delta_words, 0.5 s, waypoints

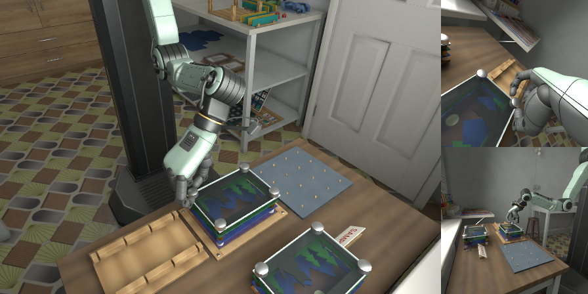R -63 512 478, 0 100 1, -71 0 -70, 9, tips 8 36 129, 37 75 131, 8 54 83, -13 51 74. Base. Camera 1304, 0 61 79, 100 -1 0

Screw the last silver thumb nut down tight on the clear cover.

R right 0 close 9t506508499i495491498m500500499r500500500
